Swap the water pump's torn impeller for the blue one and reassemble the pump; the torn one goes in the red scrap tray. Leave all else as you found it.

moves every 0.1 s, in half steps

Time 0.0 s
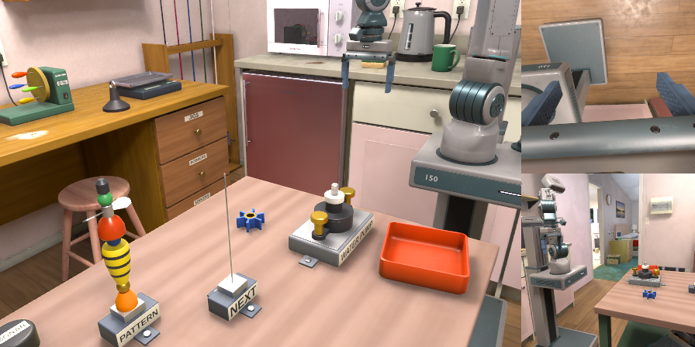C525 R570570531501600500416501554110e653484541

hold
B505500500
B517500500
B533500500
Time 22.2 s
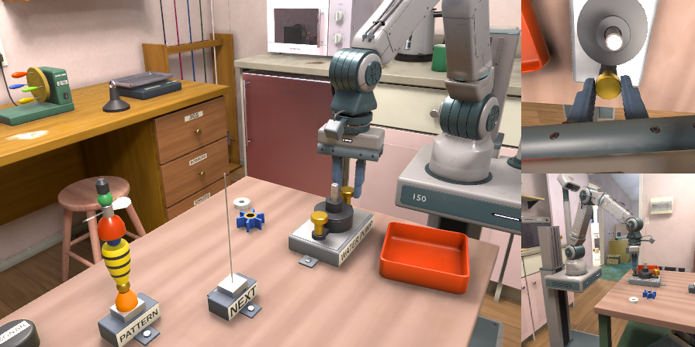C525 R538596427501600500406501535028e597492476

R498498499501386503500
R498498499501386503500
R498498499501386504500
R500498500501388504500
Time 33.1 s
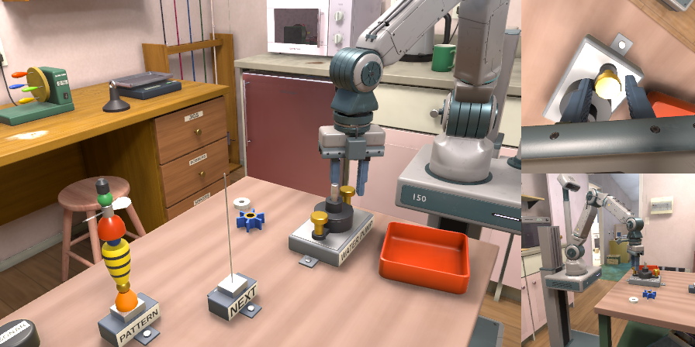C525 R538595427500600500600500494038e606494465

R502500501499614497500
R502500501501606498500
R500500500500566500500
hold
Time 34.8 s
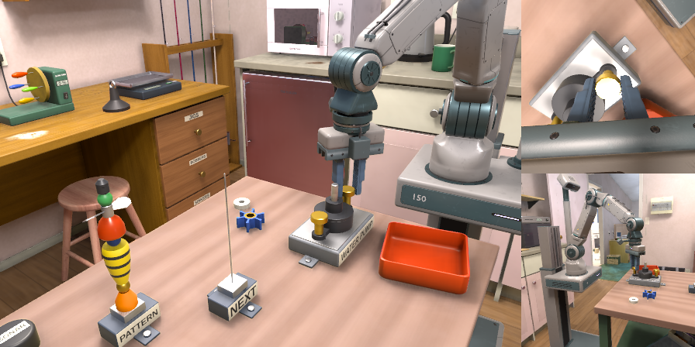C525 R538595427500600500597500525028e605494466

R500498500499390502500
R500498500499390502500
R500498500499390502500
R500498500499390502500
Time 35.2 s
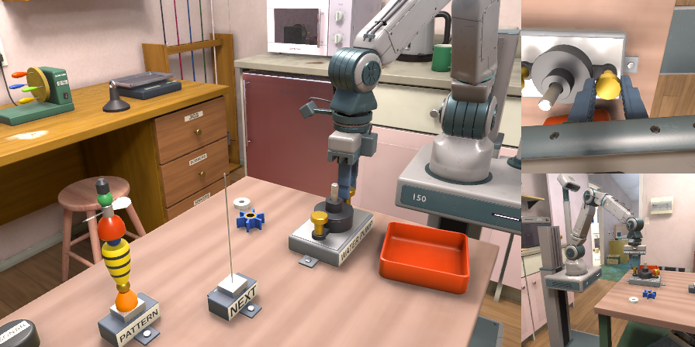C525 R538595427501600500549499587028e602493470

R500498500499390502500
R500498500499390502500
R500498500499390502500
R500498500499390502500
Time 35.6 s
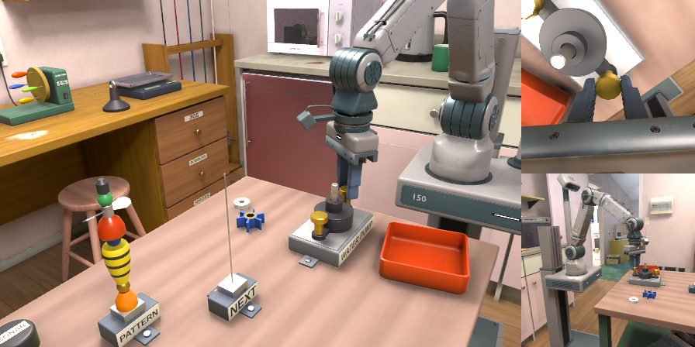C525 R538595427500600500461500592028e600493473

R500498500499390502500
R500498500501392503500
R500498500501390503500
R500498500502390501500
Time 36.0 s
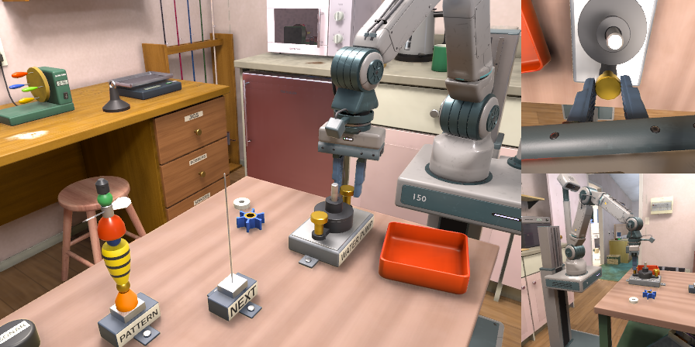C525 R538595427500600500406500535028e598492476

R500500500502390501500
R500500500502390501500
R500500500502390501500
R500498500502392501500
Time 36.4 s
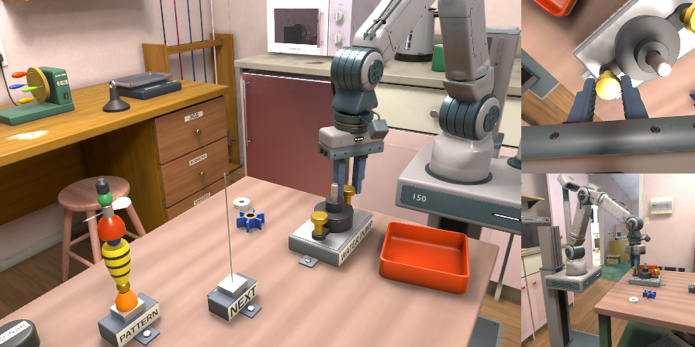C525 R538595427500600500410500456028e596492478

R498500499502390501500
R500498500500398500500
R500496500500436500500
R500492500499476502500
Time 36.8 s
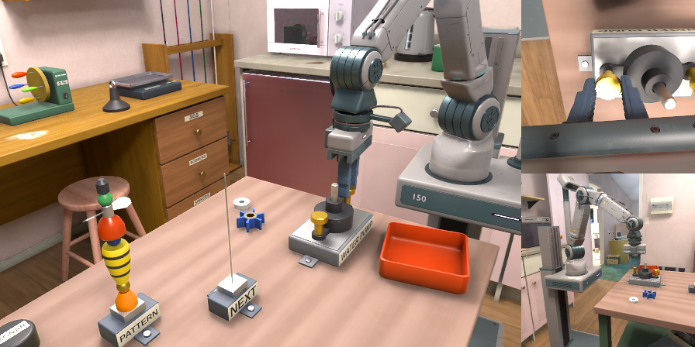C525 R538595427500600500448500415028e594492480

hold
R500496500500500500500
hold
hold
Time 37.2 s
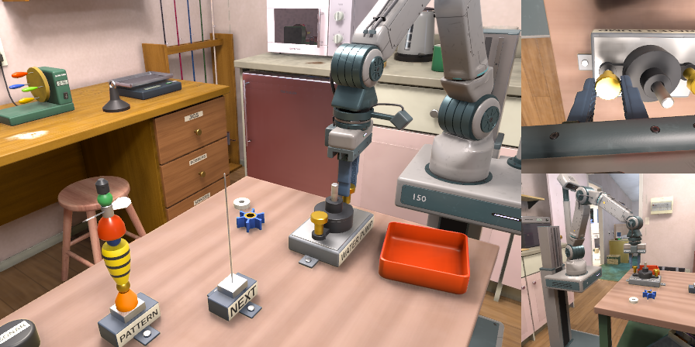C525 R538594427500600500450500414028e594492481

R500484500500506500500
R499470502500512500500
R496466507500524500500
R488472511500534500500
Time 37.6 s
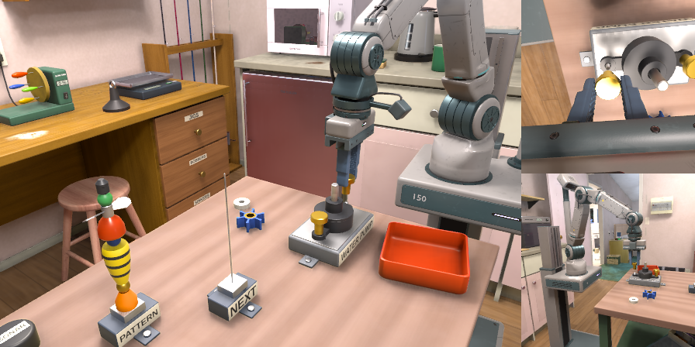C525 R537588427500600500439500421028e596491482

R482478515500538500500
R476484519500540500500
R469492528500540500500
R464498532498540499500
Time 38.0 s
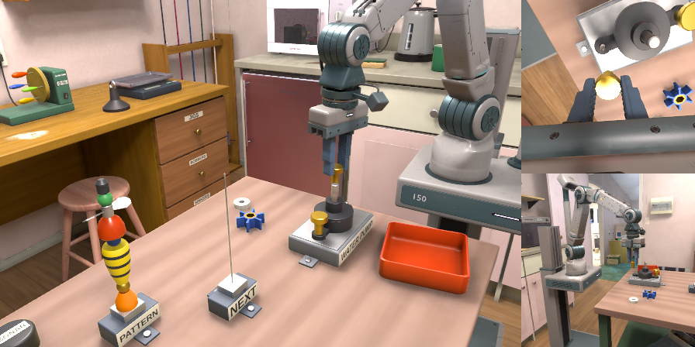C525 R532586432500600500419500442028e596491482

R461502533498540499500
R461506533500538500500
R461510533500538500500
R461510533500540500500
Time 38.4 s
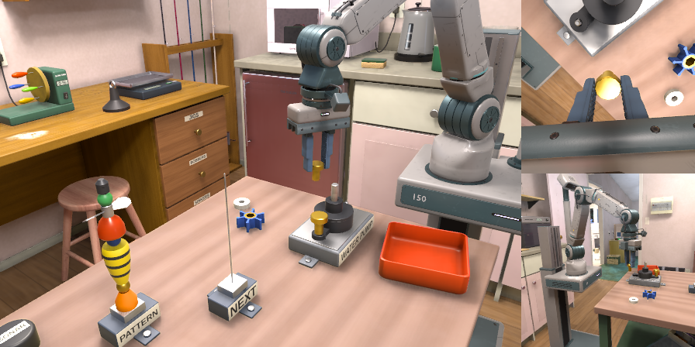C525 R525587439500600500407500464028e593492483

R463510534500540500500
R463512534500538500500
R461514533500538500500
R461516533500540500500
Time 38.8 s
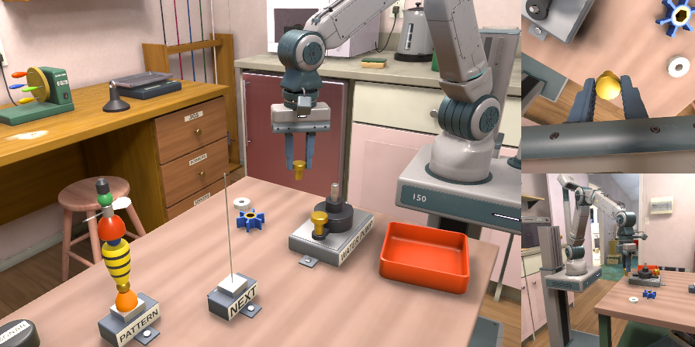C525 R516590447500600500400500496028e589494482

R464516532500540500500
R466518531500540500500
R464522530499538502500
R464524530499538502500
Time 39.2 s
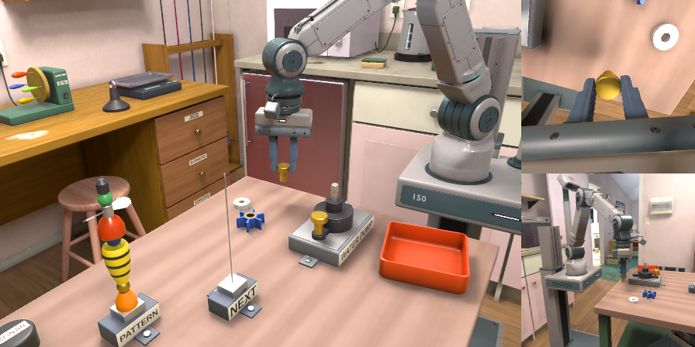C525 R509594453500600500402500522028e584497482

R469526528500540500500
R473526523498540499500
R479528518500540500500
R482528515500538500500
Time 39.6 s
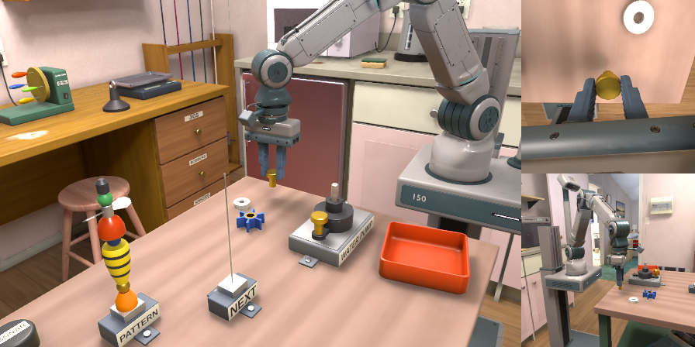C525 R503600458500600500415500553028e579500480

R489526509500538500500
R492520506500538500500
R497518503500528500500
R497516501500516500500
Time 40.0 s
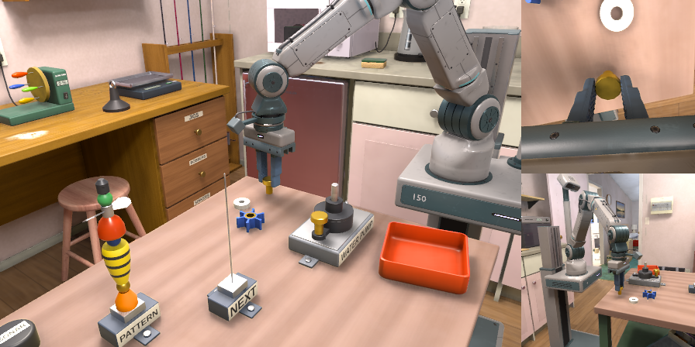C525 R501605459500600500429500570028e577502478

R499514502
R499510502
R500506500
R500502500
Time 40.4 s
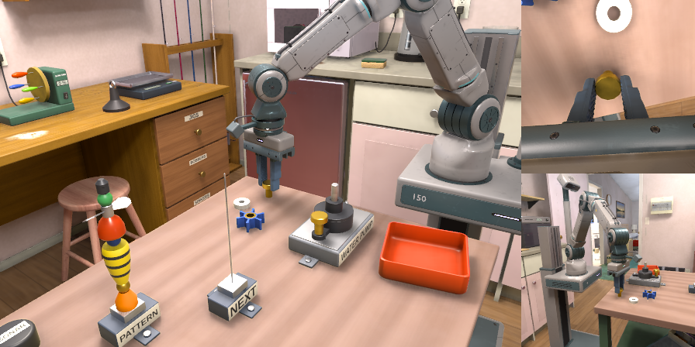C525 R501607460500600500431500572028e576503478

hold
hold
R500500500
R500502500
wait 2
R500502500500500500511
hold
R500502500
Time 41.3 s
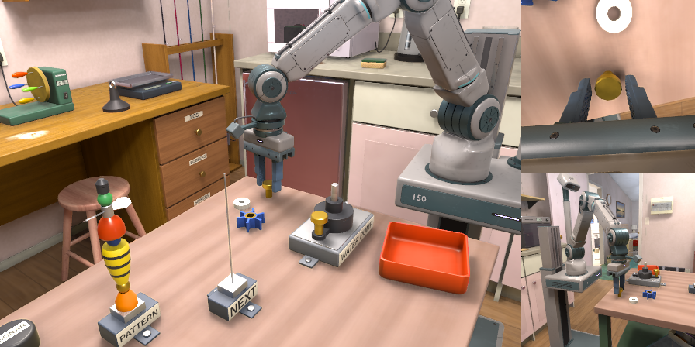C525 R501607460500600500431500572039e575503478

hold
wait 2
R500486500498512499500
R501472498498524499500
R505462491500532500500
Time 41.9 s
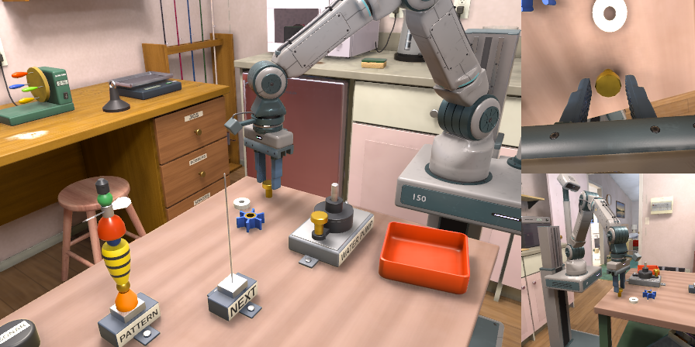C525 R501606460500600500435500576039e577502478

R508460482500536500500
R512462470500540500500
R516466459500540500500
R519470450500540500500
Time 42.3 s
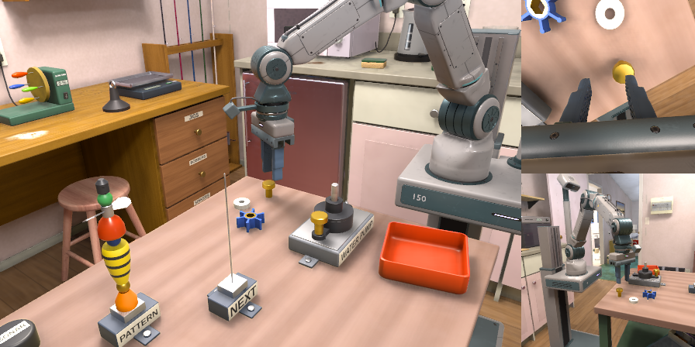C525 R503597455500600500458500591039e581500475

R524474443500540500500
R524480441498540499500
R523484438498538499500
R523486440500538500500
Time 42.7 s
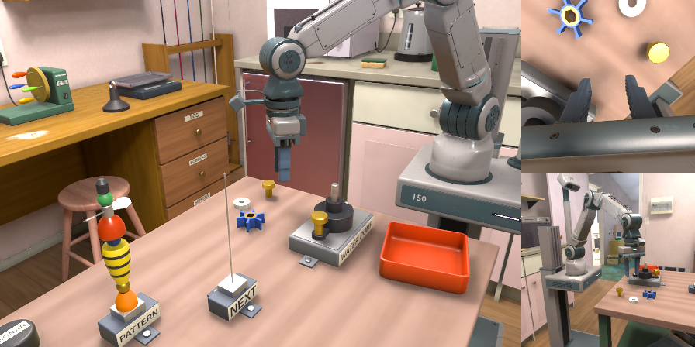C525 R508592443500600500486500599039e586500470

R523488440500540500500
R525486439498540499500
R525486439498540499500
R525488439500540500500
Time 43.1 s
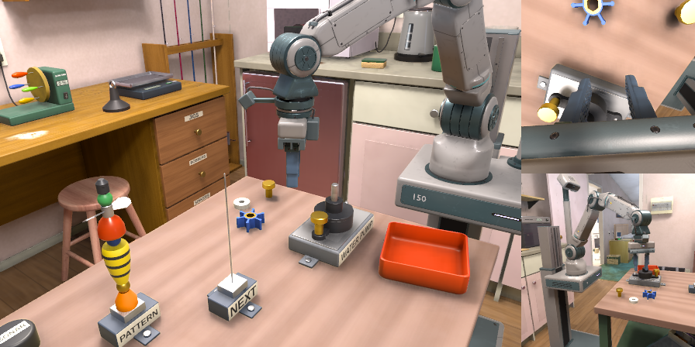C525 R512589429500600499516501599039e589501464

R523488440501540498500
R523490440500540500500
R523492440498540499500
R524496441498538499500
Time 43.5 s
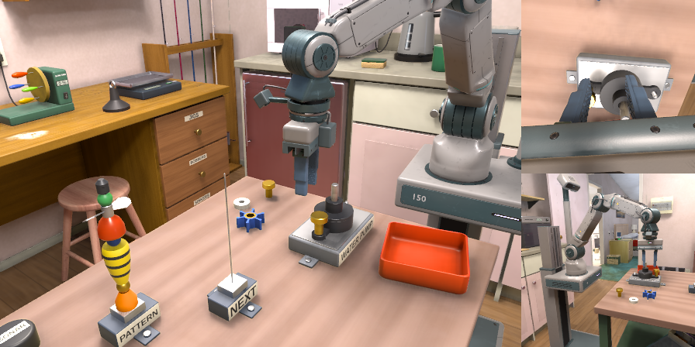C525 R518587415500600500547500588039e592503457

R521504446500538500500
R517514457500540500500
R513522468498540499500
R506526481498540499500
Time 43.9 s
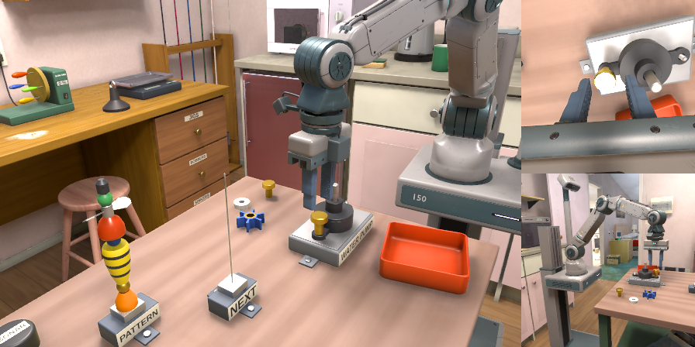C525 R522589405500600500571500571039e593506451

R503528491500538500500
R501526496500530500500
R501520498500520500500
R499514502500512500500
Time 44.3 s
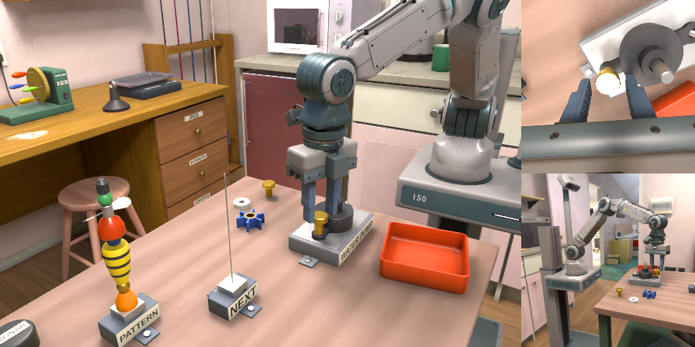C525 R522594404500600500584500554039e594508448

R499512502
R500506500
hold
R500500500500500500461
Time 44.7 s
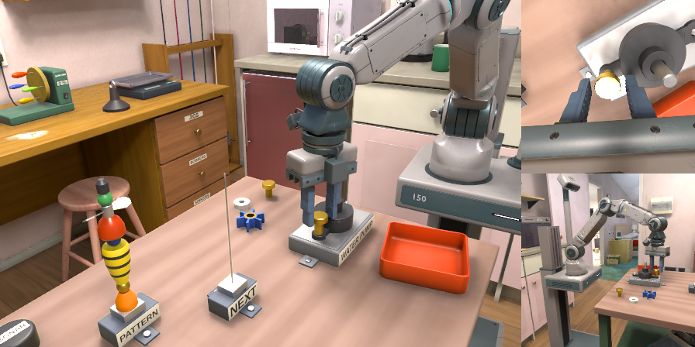C525 R522596404500600500586500551039e594508448

R500500500
hold
hold
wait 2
R500498500500456500500
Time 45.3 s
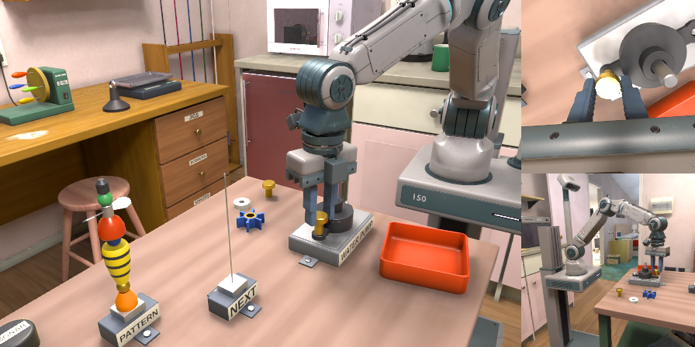C525 R522596404500600500586500551028e594508448

R500498500500414500500
R500498500500396500500
R500498500502396501500
R500498500502396501500
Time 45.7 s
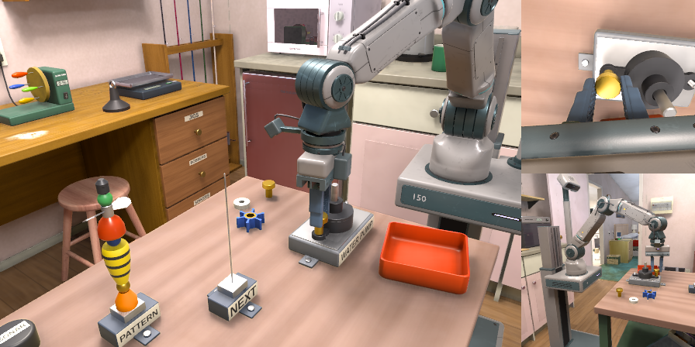C525 R522596404500600500542500591028e590507452

R500498500502396501500
R500498500501396503500
R500498500501396503500
R500498500501394503500
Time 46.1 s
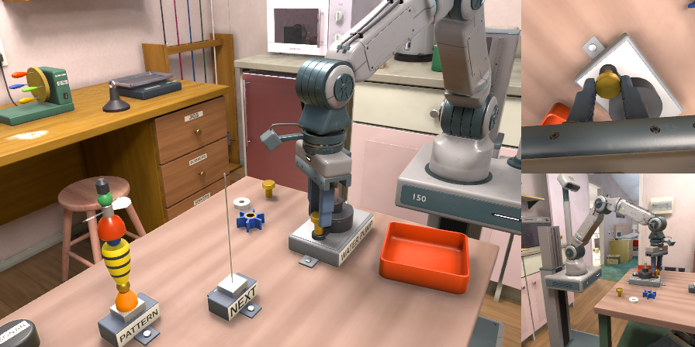C525 R522596404500600499459501591028e587506456

R498498499502394501500
R498498499503396503500
R498498499503396503500
R499498497501396504500
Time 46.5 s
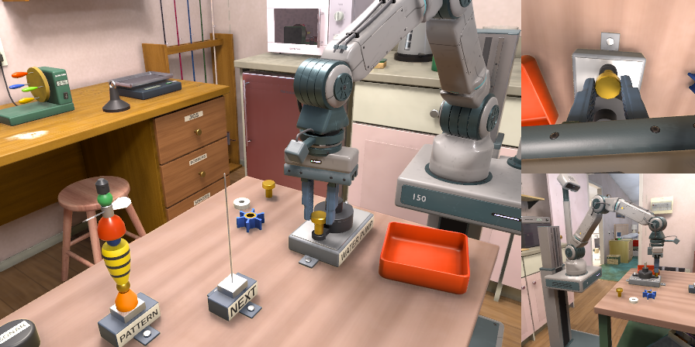C525 R522596404501600499407502536028e583506460

R501498498501396504500
R501498498501396504500
R501498498501396504500
R501498498501396504500
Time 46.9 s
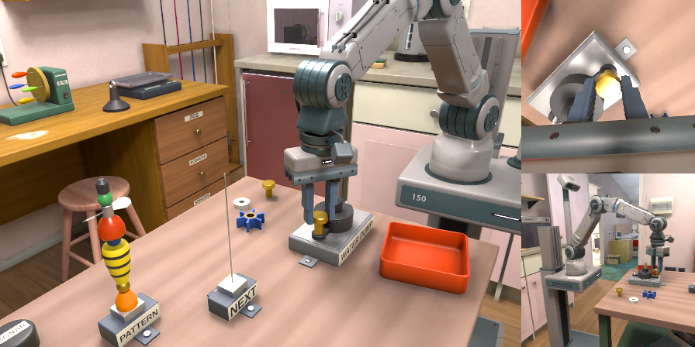C525 R522596404502600500404502471028e579507464

R501498498499396504500
R501498498499394504500
R501498498499394504500
R501496498497396503500
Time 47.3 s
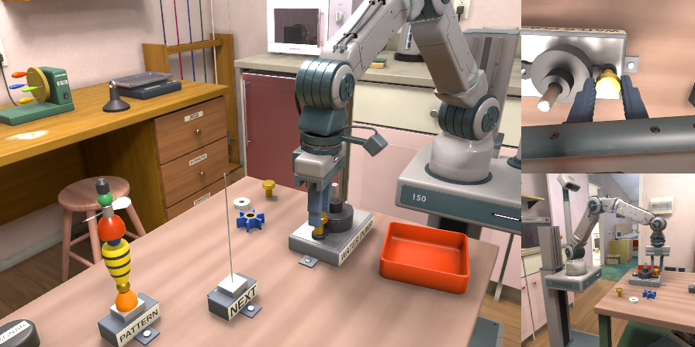C525 R522596404500600501461501408028e576507467

R500496500497396501500
R500498500498396499500
R500498500500404500510
R500498500500438500500
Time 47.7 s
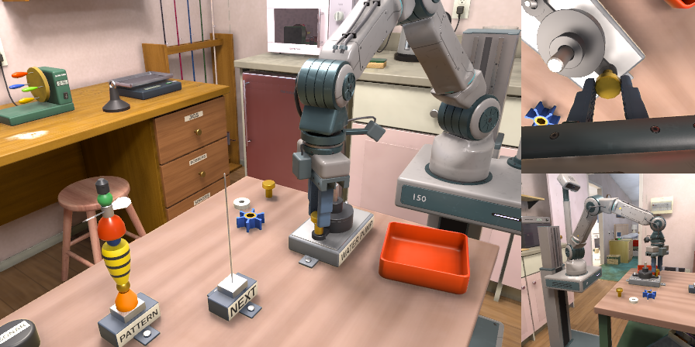C525 R522596404500600500526500403028e572508471

hold
hold
R502500501498508499500
R502500501498546499500
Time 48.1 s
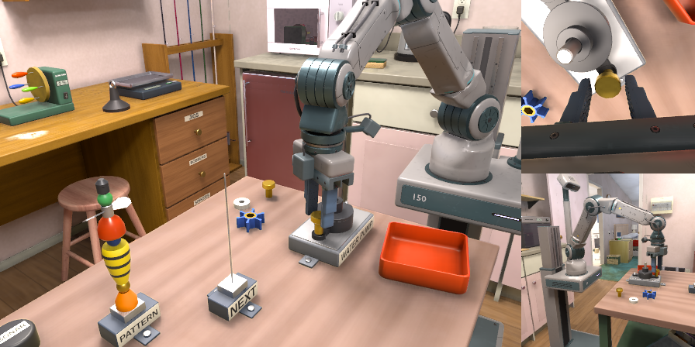C525 R522596404500600500543500410038e572508472

R500500500498588499500
R501500498498610499500
R500500500500614500500
R499498502500614500500
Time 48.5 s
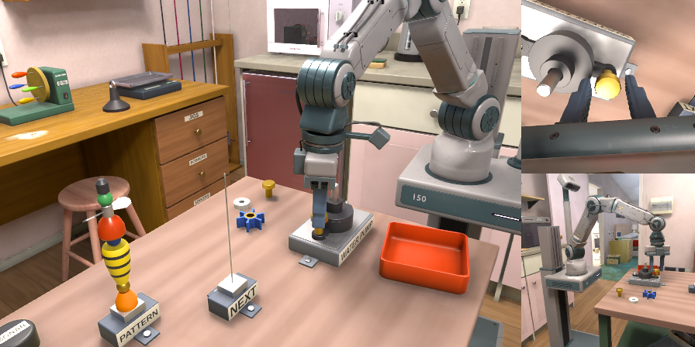C525 R522596404500600500471500404038e576507468

R500498500498614499500
R500500500498612499500
R500500500499612497500
R500500500499614497500
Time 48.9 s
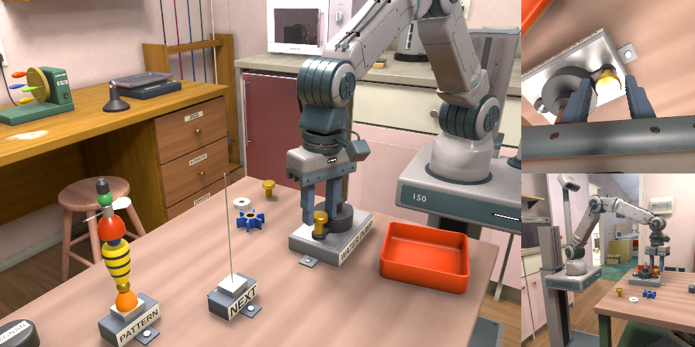C525 R522596404500600500415500448038e580506464

R500500500498614499500
R500500500500612500500
R500500500500612500500
R500500500498614499500
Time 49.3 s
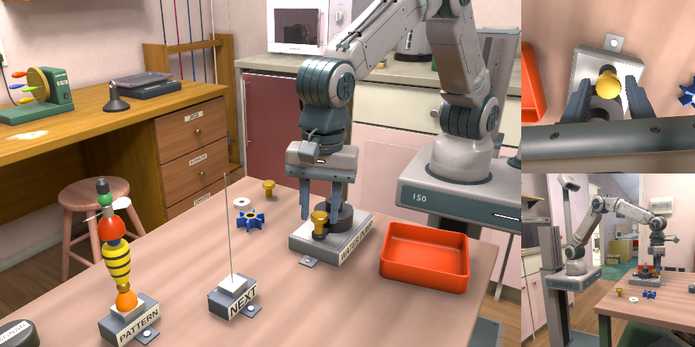C525 R522596404500600500408500538038e583506460

R502500501498614499500
R502500501499612497500
R500502500499612497500
R498500499498614499500
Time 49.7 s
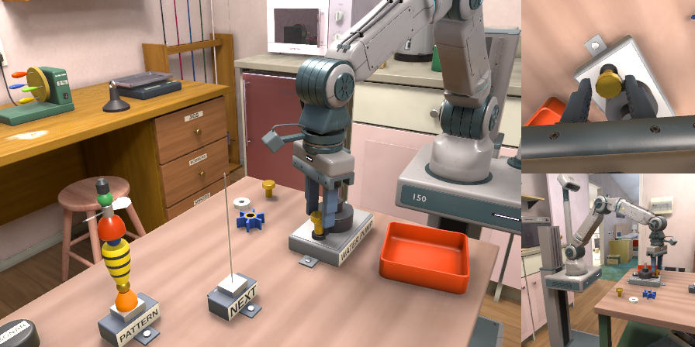C525 R522596404500600500466500594038e587506456

R500500500498614499500
R502500501499614497500
R500502500501612498500
R500500500500612500500
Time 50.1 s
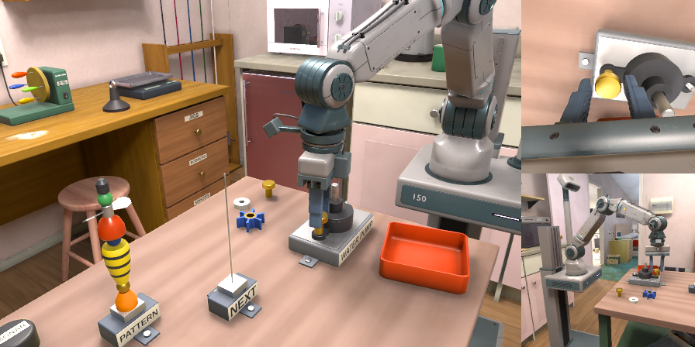C525 R522596404500600499538500592038e591507451

R502500501500614500500
R501500503498614499500
R498502499498612499500e520512471
R498500499499612497500
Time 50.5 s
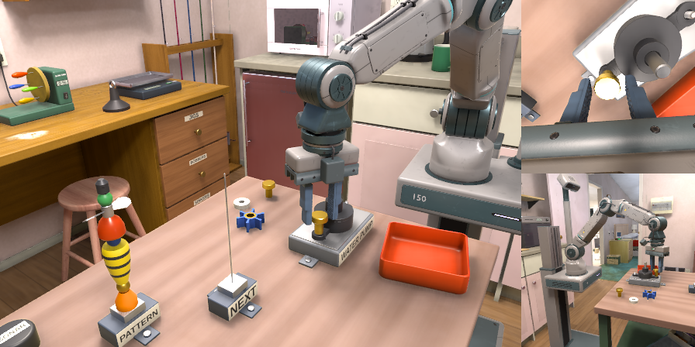C525 R522596404500600500597500524038e595509446

R501500498501614498500
R501500503501614498500
R500500500500606500500
R500500500500566500500
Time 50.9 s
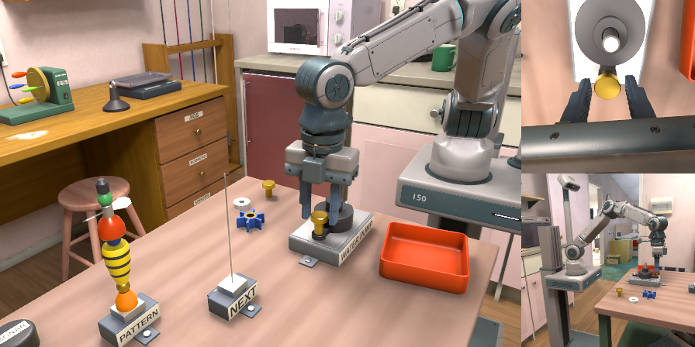C525 R522596404500600500584500445038e598512441

R500500500500524500500
R499500502
R499500502500500500462
hold
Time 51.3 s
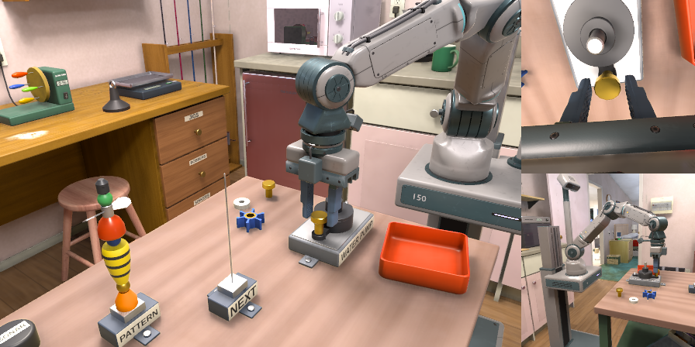C525 R522596404500600500577500436036e599512440

hold
hold
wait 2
R500500500500454500500
R500500500500406500500
